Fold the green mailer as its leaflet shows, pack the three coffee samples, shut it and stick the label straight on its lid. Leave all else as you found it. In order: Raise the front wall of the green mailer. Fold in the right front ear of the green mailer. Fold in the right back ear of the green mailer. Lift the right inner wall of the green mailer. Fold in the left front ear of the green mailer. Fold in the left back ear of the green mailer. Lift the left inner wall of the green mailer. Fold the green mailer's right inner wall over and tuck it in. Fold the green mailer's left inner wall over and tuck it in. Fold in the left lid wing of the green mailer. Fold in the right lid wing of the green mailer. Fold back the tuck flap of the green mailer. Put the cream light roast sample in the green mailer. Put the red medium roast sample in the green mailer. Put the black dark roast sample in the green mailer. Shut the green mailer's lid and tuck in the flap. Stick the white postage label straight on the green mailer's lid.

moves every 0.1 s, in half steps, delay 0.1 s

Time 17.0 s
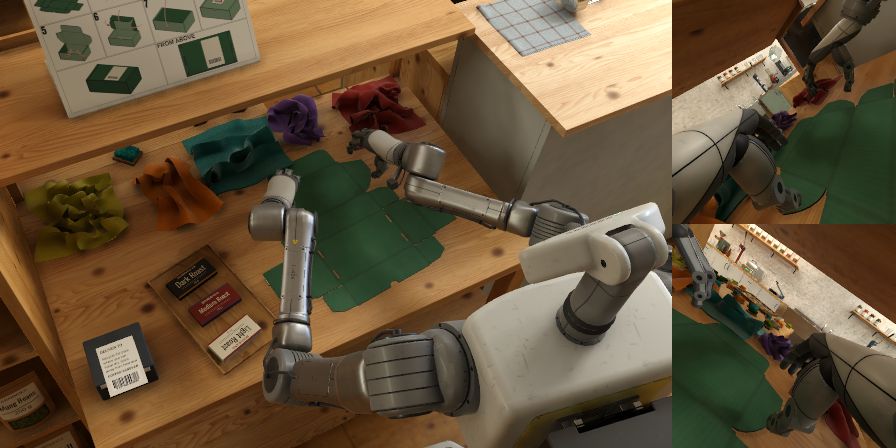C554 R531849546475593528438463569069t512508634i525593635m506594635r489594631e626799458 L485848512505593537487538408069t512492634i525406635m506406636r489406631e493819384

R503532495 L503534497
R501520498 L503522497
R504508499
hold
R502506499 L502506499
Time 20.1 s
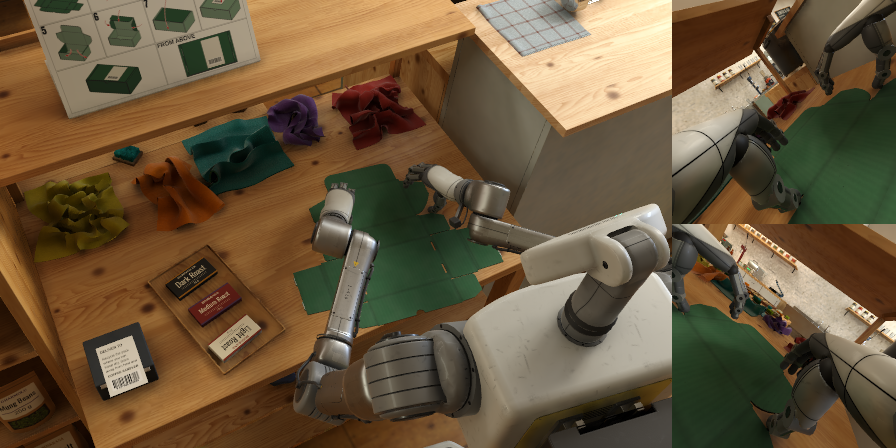C554 R569854524475593528438462569070t512508633i525593635m506594635r489594631e670811444 L520854508505593537487537408069t512491634i525406635m506406636r489406631e507826380

R512500492 Lt500502500e490496503
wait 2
Lt500502500
Rt500498501
R503496495t500499501m500499500 L501496498500502500500
R504472484501498502500 L503472497498506501500
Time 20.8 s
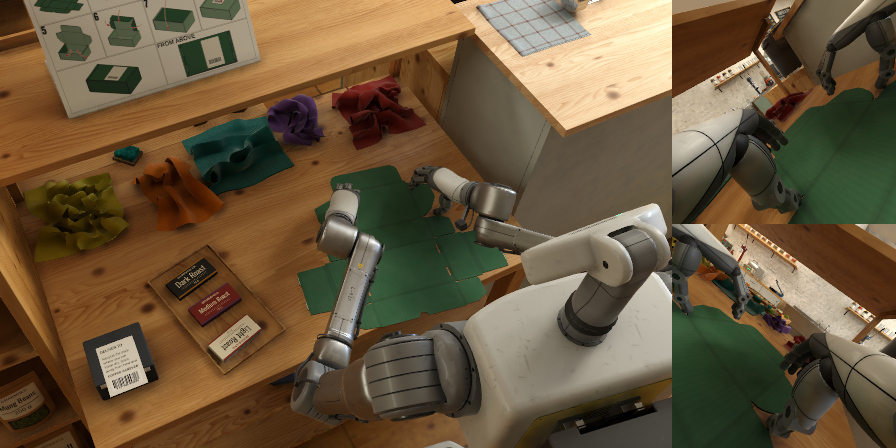C554 R570854523475593528438463569070t512508634i525593635m506594635r489594631e671811443 L522854508505593537487537408069t512492634i525406635m506406636r489406631e505826381

R506450467504496505500t500501500i500498500m500498500r500498500 L505450495497512503500t500502501i500499500m500499500r500499500
R508458438507490509500m500498500 L510460491493522506500
R510484408510486512500t500502499i500496500m500496500r500496500 L514486490489530507500m500498500r500498500
R511500395510484514500t501503500 L516500489488536508500t500499500i500499500
R512504393511484516500t501504500i500496500m500496500r500496500e544532417 L516502489488538508500t500500499
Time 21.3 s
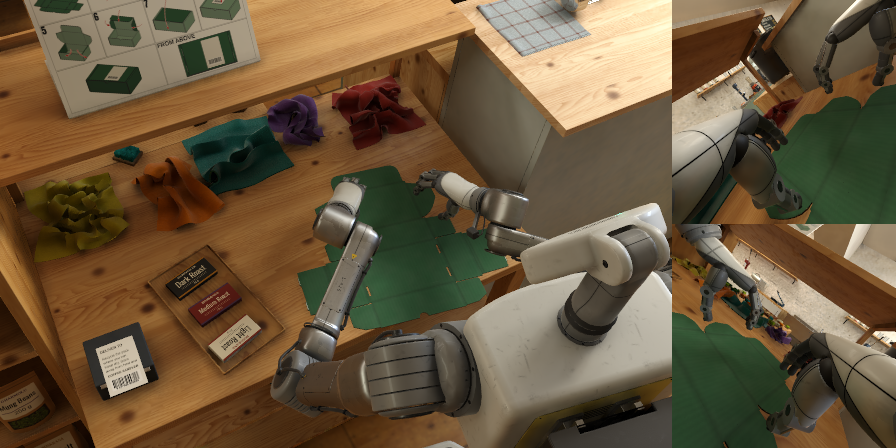C554 R571846511468590530436456563067t512508634i525591635m506591635r489592631e680812436 L524847507506595532472532409072t511494634i525406635m506406636r489405631e495820384

R512504395511484516500t501505500r500497500e541528414 L516504489488536508500i500499500r500499500
R512504393509484516500t501504500i500496500m500496500r500496500 L516504491488536508500t500501500i500498500m500499500r500499500
R512504393509484516500t501504500 L518502491488538508500t500501500
R512504395510484514500t500504500i500497500m500499500r500496500 L518502489488538508500m500499500r500499500
R512504395510482514500t501517498i500490499m500495499 L516504489488536508500t500501500m500499500r500499500
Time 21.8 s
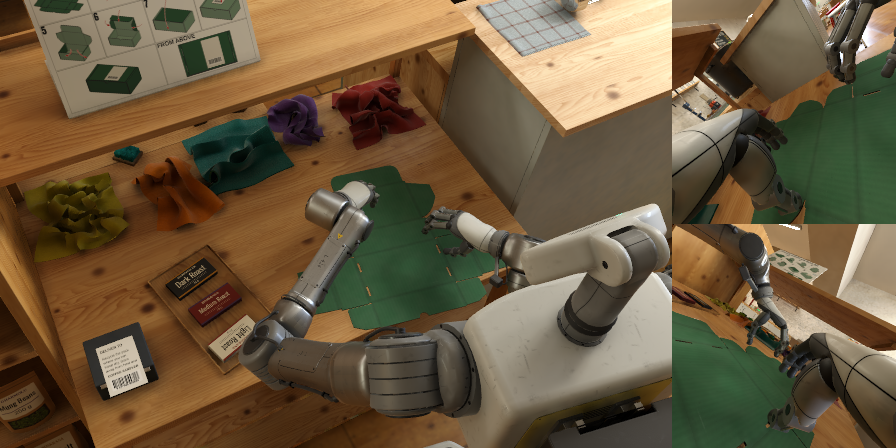C554 R574847481451581533435441548055t513515634i525586635m506586635r489586631e691821406 L529849504507598517438518423075t511494634i525403636m506404636r489403631e480806395

R510504393511482516500t500501500i500497500m500497500 L518504491488536508500t500502500i500499500m500498500r500498500
R510504393511484516500t500502500i500498500m500496500r500497500 L518504491488536508500
R512504395511484516500t500505500i500496500m500498500r500496500 L518502491488536508500i500498500
R511506397509484516500t501520496i499489498m500495499 L518504491488534508500i500499500r500499500
R509512406508484514500t500501500i500498500m500498500 L516508491489530507500
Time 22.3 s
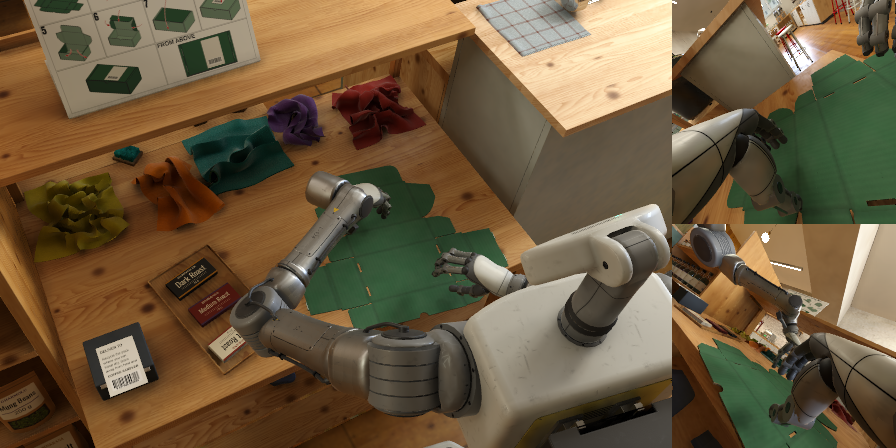C554 R577847457438571532437430534043t514521634i525580635m506582635r489582631e695823384 L533851501503600506418506444078t511496634i525402636m506402636r489401631e478797405

R507534429507488511500t499500500i501500500r500498500 L511518493493520504500
R503558460504492507500t498490502i501506501m500500501 L505528496497510503500
R495562495 L502532499
R490552524 L500530500
R487530543 L499520498
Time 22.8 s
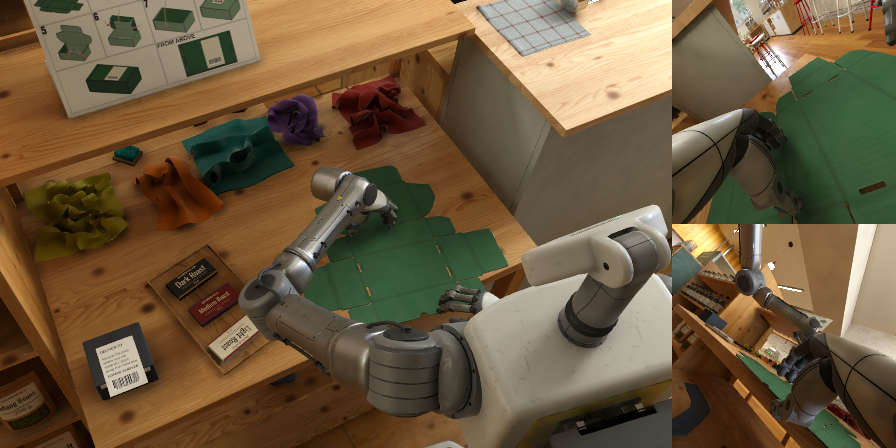C554 R577859443429564530441423525039t514524634i525578635m506579635r489579631e690824371 L535857500500600501409500457078t511496634i525402636m506402635r489401631e482795411

R486510547 L497514497
R489500536 Lm500498501
R494500516
Lm499497501
Li500499500m499496501
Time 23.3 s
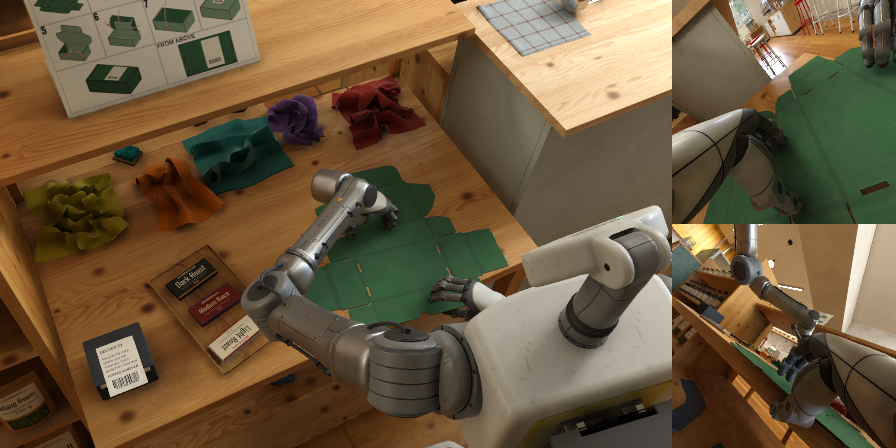C554 R575861451429564530441423525039t514523634i525579635m506579635r489579631e688826378 L536857500500600501409501457078t511497634i525402635m507403635r489401631e482795411

R500498500
Lm499496501
hold
Lm499495501
R498500501
hold
R498500501 Lm499494501
hold
R500500500
Lm499494502
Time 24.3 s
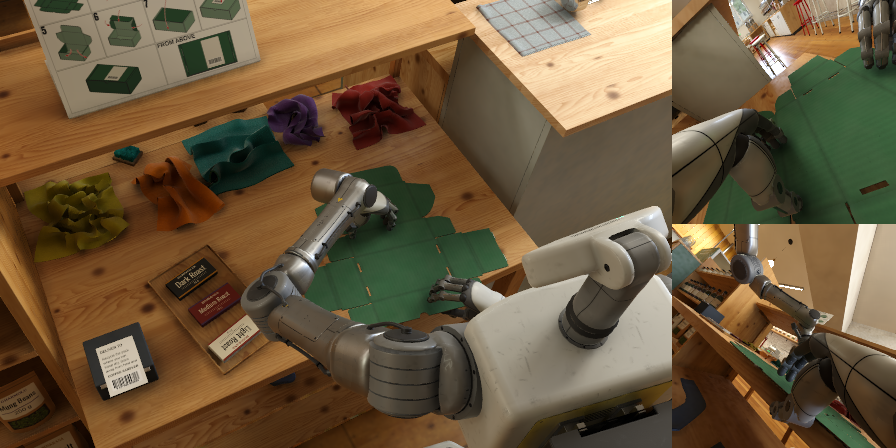C554 R574861452429564530441423525039t514523634i525579635m506579635r489579631e687826379 L535857500500600501409501458078t511496634i525401635m507402635r489401631e482795411

R501478502
R499442502
R497416505 Lt500501501
R497406511
R493406521 Lm499494501
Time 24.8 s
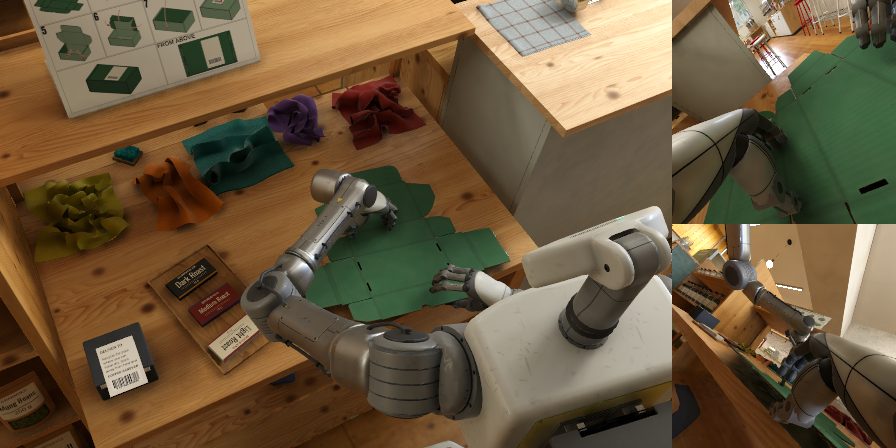C554 R574849452430564530441424525040t514523634i525579635m506579635r489579631e692824381 L535857500500600502409501458078t511496634i525401636m507402636r489401631e482795411

R490410530 Lt500501500
R487414537 Lt500496500i500503500m500500499
R486418545 Lt500484500i499509501m500507499
R481424553 Lt501471498i499517500m500511499
R479432560 Lt502469497i499518500m500510499
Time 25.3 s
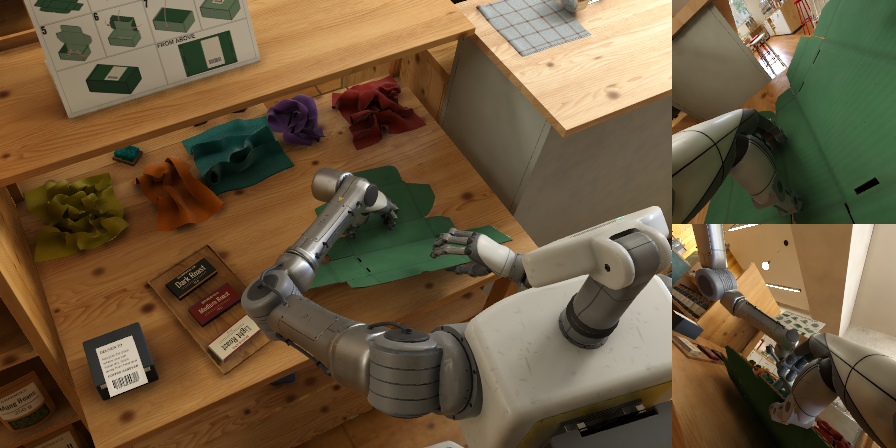C554 R571826462429564529441423525041t514521634i525579635m506579635r489579631e698819400 L536857500500600501410500457077t511496634i525401635m506403635r489401631e482795411

R479438566 Lt501476498i499514500m500504500
R478444572t501503500 Lt499492499i500504500m500498500
R481460559t501504500 Lt497508501i500499501m501495501
R489480528 Lt496513501i500497500m501495500
R497494505 Lt496516501i500495500m500496500
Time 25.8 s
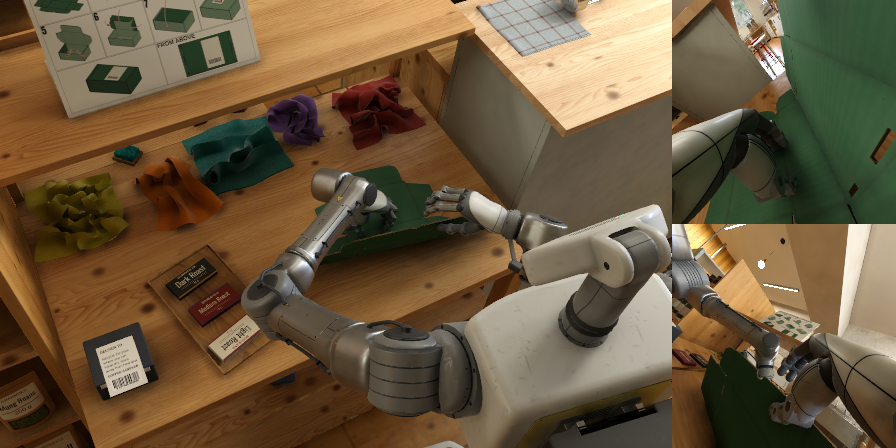C554 R566813478429564529441424525041t514522634i525579635m506579635r489579631e695812424 L536857501501600501410501457049t515474633i524411636m507406635r489401631e482795411

Rt501503499 Lt496517501i500494500
L496516493t497517501i501493500m500498500
Lt497515501
R500504494 L496516495498500501500t497514501i501493500
R510524462 Lt497514500m500499500
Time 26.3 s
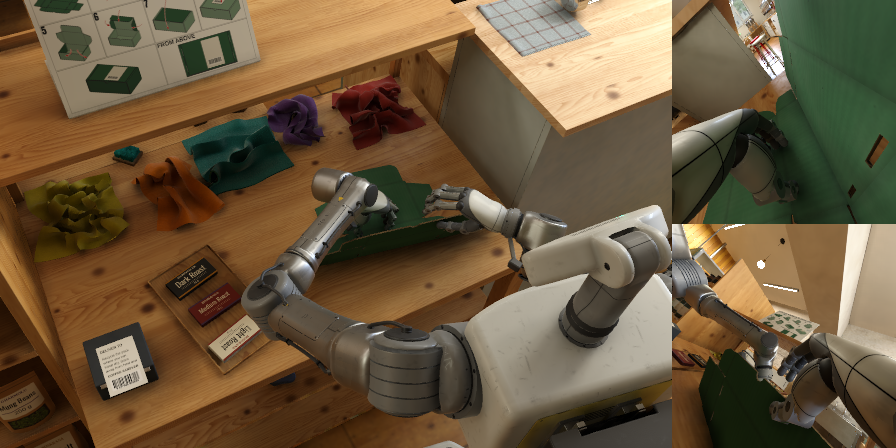C554 R566813478429564530441423525039t514523634i525579635m506579635r489579631e695812423 L536857501500600501409501457060t513481634i525406636m507403635r489401631e483795411

R520548430 L494516493i500496500
R525566416 Lt498514500
R522574421
R517580433t500500501
R512578447 L493510491
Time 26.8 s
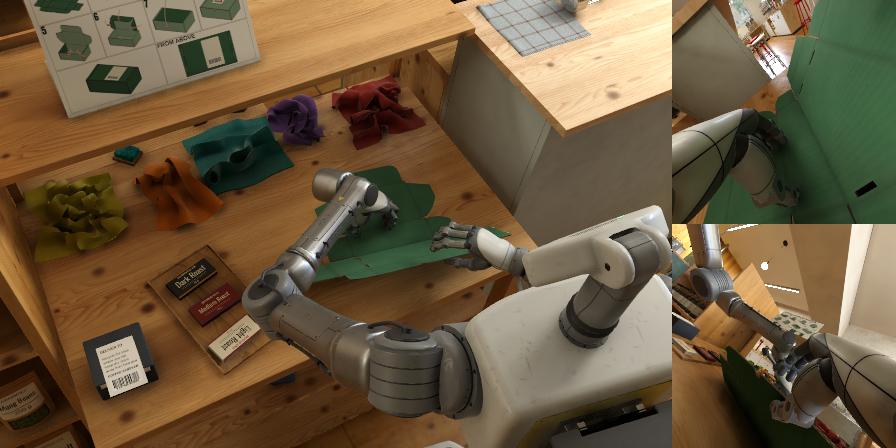C554 R572827461429564530441423525038t514524634i525579635m506579635r489579631e698818402 L536857501500600501409500458067t513486634i524404636m506403635r489401631e483795411

R509556466t500499500 L490480478
R503528482t500499500 L491448461
R500510492 L509440442r500501500
R500506494t500499500 L526460420t500502500i500499500m500499500r499500500
R503504495 L536482413r499500500
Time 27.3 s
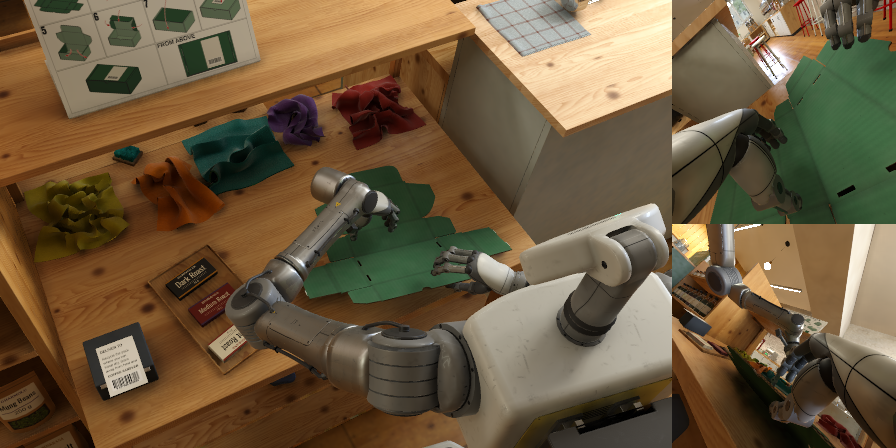C554 R573838455429564530441423525039t514523634i525579635m506579635r489579631e696822388 L537848489500600501410500457077t511496634i525402636m506402635r489401631e474795403

R503506495 L534496420r500499500
R502522493 L526518443r501500500
R503540489 L513534465
R503550487 L509540479
R503550489 L506538484
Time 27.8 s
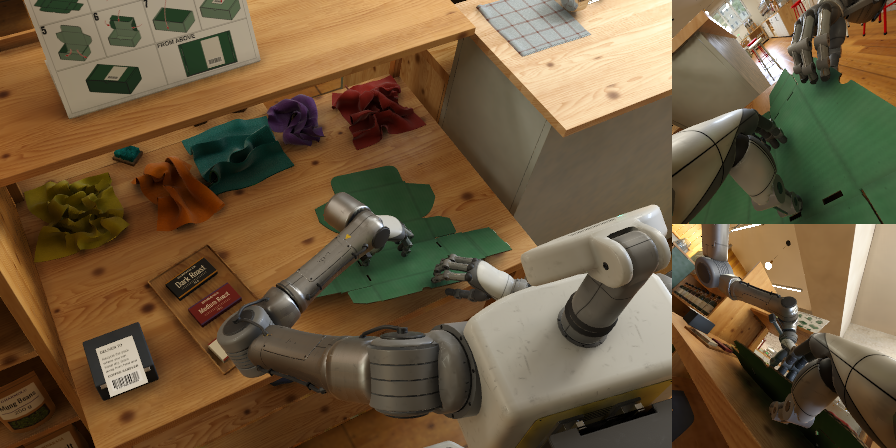C554 R574846453429564530441423525040t514523634i525579635m506579635r489579631e694823384 L543853476500600500410500457079t511497634i525401636m506401635r489401631e473801394

R504550491 L505534486
R503550495e476512482 L502534485
R501550498e475512486 L503526487i501500500
R499546498e479510491
R500528500t501503500e487506499 Lm501500501
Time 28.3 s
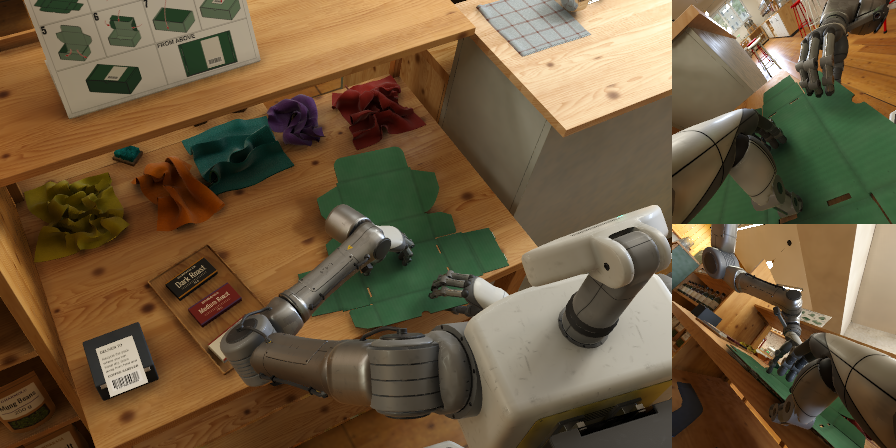C554 R575858452429564530441423525042t514521634i525579635m506579635r489579631e689825379 L544857474500600501410501457080t511497634i524401635m506401635r489401631e474803392

Rt500503500 Li502501500
Rt500501500
hold
R499496498t500499500
R501476496500496500500 Lt500499500
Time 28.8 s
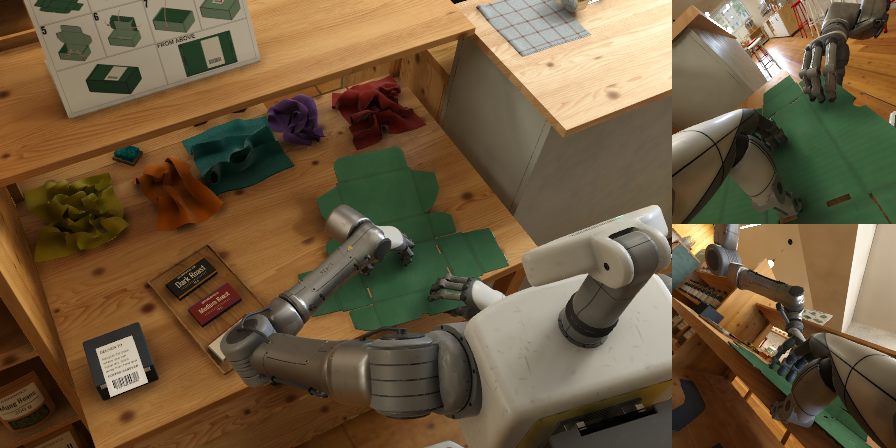C554 R574860452429564530441423525039t514524634i525579635m506579635r489579631e687826378 L544857474500600501410501457080t511497634i526401635m506401635r489401631e474803392

R501454496500492500500 Lm502500501
R501442502500490500500
R497442511500490500500 Lt500498501i500501500m502500502
R492446523500488500500t501503500
R490450532500486500500t501504500
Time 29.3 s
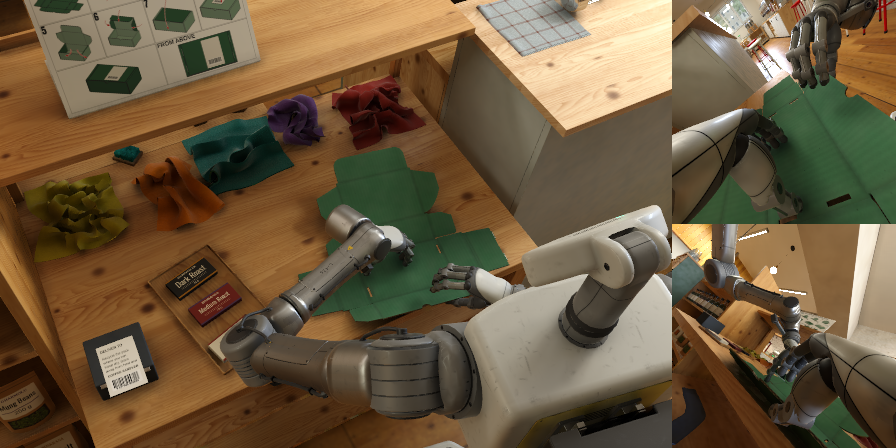C554 R574849453427564525439423521043t513520634i525579635m506579635r489579631e694822387 L544857474500600501410501457080t511497634i526402635m507401635r489401631e474803391

R487460543500486500500 Li499500500
R485470550502488499500t501508499
R482482555502488499500t502509499
R480494555500488500500t502510499
R481508557500488500500t502511499
